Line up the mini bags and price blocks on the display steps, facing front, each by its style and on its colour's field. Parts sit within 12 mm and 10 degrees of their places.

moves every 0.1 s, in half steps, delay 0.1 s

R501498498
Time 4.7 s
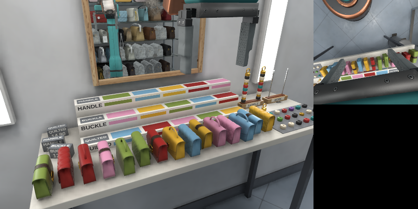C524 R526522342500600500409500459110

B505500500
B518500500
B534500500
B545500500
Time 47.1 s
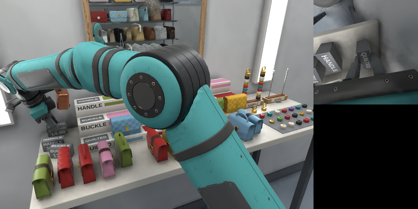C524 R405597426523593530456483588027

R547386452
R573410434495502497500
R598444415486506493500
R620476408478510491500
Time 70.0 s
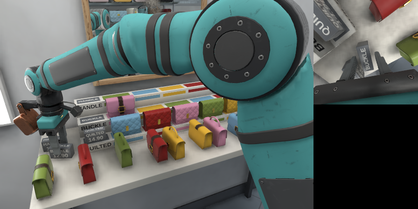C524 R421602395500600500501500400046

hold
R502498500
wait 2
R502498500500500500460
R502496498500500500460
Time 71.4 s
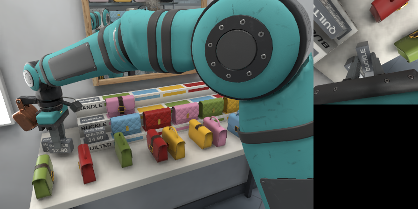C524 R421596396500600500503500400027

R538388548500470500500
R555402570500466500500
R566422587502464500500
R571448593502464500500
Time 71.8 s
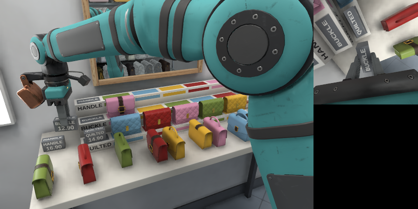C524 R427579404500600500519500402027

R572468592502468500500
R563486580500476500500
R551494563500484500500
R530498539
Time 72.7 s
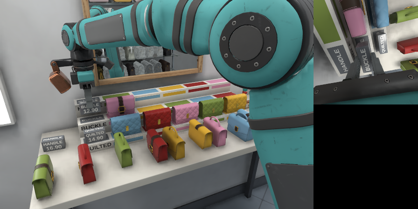C524 R440575422500600500538500407027

hold
R503518499500498500500
R504536500
R504544500
R504538500
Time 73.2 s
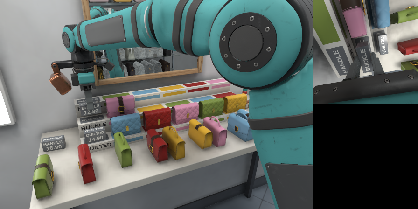C524 R440577422500600500538500408027

R503522499
hold
hold
hold
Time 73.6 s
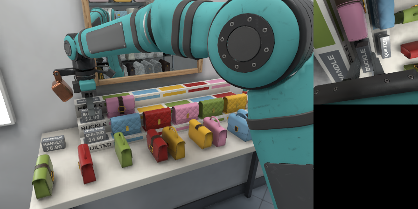C524 R440582422500600500539500408027

hold
R503498499500500500510
R503498499500500500508
hold
hold
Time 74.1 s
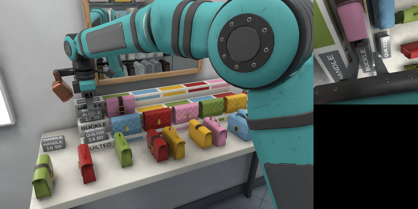C524 R440582422500600500539500408035

R503484499500496500500
R503462499500490500500
R503438499500478500500
R502418496502464501500
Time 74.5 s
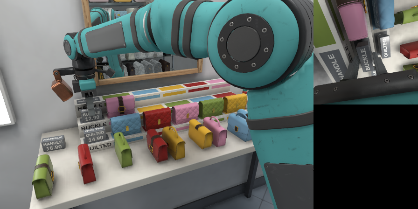C524 R440581422500600500540500409035

R497422479500452500500
R489444453500446500500
R482476424500438500500
R476502402500432500500
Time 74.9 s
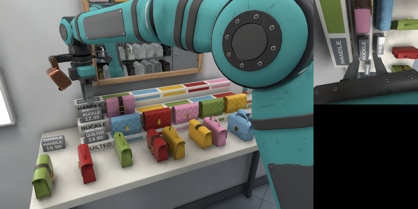C524 R440570419500600500560500420035

R473518390500426500500
R471524383500422500500
R471528380500420500500
R472528380500420500500
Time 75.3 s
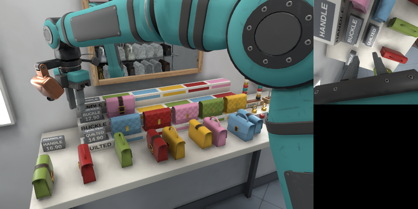C524 R435571403500600501586500450035

R471528380498422501500
R471528379498422501500
R470526379498422500500
R470526382498424500500
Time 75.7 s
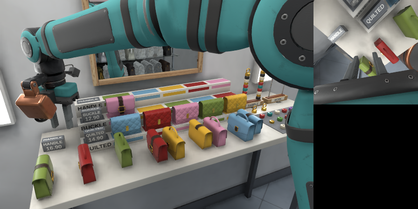C524 R430576384500600501600500492035

R473524391498434500500
R479520404498452500500
R483514430500470500500
R492508458
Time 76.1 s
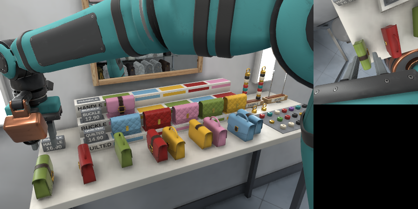C524 R425581366500600500596500529035

hold
hold
hold
hold
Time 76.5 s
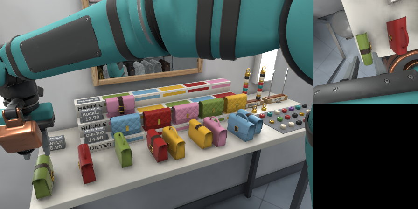C524 R424582361500600501594500535035

R500518500497500501517
R500542500497498501500
R499564502
R500570500
R503562499
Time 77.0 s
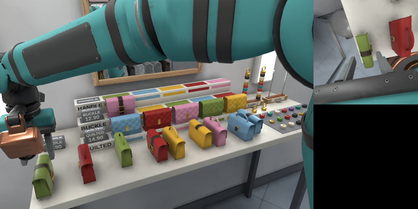C524 R423588361500600500593500536052

R503548499
R503528499
hold
hold
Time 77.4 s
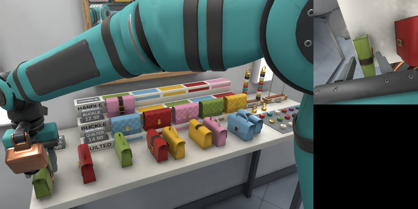C524 R423597361500600499593500536052

hold
hold
R503498499500500500460
R503498499500500500460
R503498499500500500460
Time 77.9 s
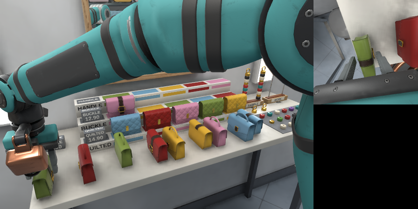C524 R423597361500600499593500536044

R503496499500500500490
R503486499500500500490
R503466499500500500490
R504436501500500500490
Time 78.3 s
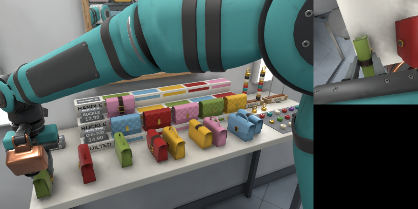C524 R423597361500600499593500536030

R509406505500502500500
R522390519500508500500
R546388541500518500500
R570400565500530500500
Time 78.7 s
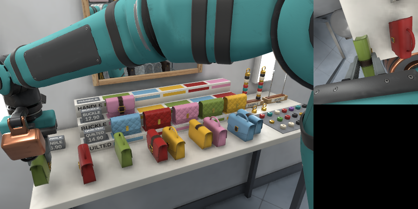C524 R424585362500600499594500535030

R588416583502540501500
R601436595502548501500
R610454602502552500500
R613468604500556500500
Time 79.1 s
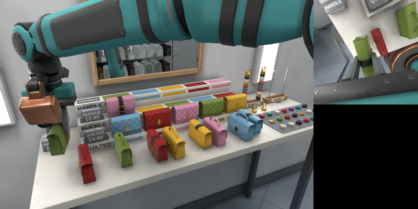C524 R438570376500600499599500513030

R615478607500556500500
R615484607502556498500
R616488608502556498500
R617488606502556498500
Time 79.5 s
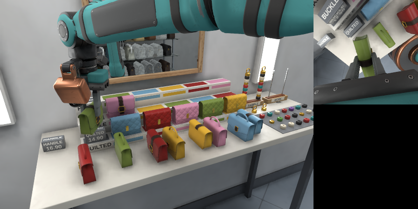C524 R454567391499600499599501486030

R617490607502556500500
R617490608502554499500
R617490609502554499500
R615490608502554499500
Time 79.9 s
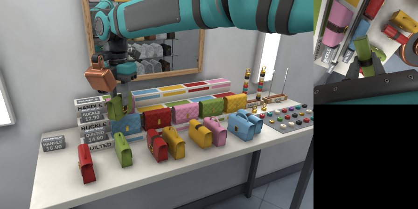C524 R472566409499600500590500456030

R615490609502556499500
R616490607500556500500
R616492607500556500500
R615492609501554499500
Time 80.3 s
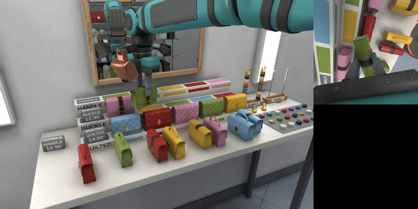C524 R491565426499600500572500431030

R615492608501554499500
R611496605501548498500
R605506599501538498500
R588518584501526498500
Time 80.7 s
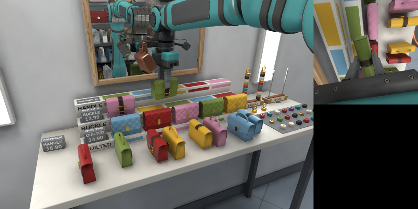C524 R509564443500600500549500413030

R566532561
R541534536
R519522517
hold
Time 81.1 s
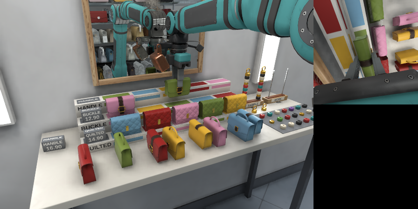C524 R521568455500600500539500408030

R502502501
hold
hold
hold
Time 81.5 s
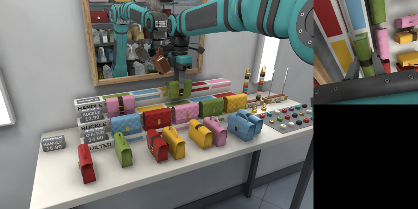C524 R522570456500600500538500408030

hold
R497496497
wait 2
R499498497
hold
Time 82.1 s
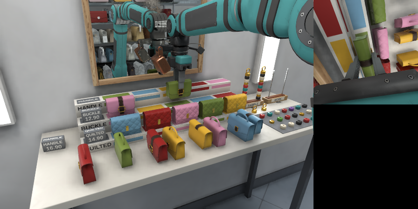C524 R521570456500600500539500408030

hold
R501518498
R501538498
R501546498
R501538498
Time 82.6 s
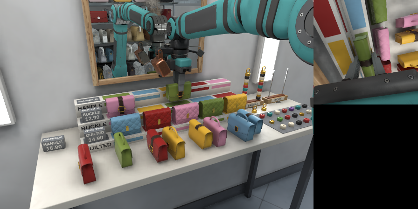C524 R521573456500600500539500408030

R501522498
hold
hold
hold
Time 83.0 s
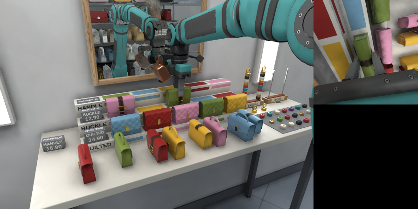C524 R521577456500600500539500408030

R501500498500500500512
hold
hold
hold
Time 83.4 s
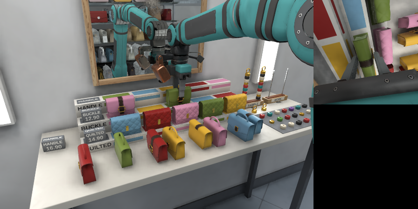C524 R521578456500600500539500408042

R499484497500502500500
R499462497500504500500
R499438497500514500500
R502422496500532500500
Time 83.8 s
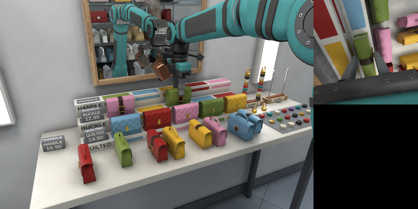C524 R521575456500600500537500407042

R506428485500550500500
R514452465500560500500
R521482443500568500500
R526506427500572500500
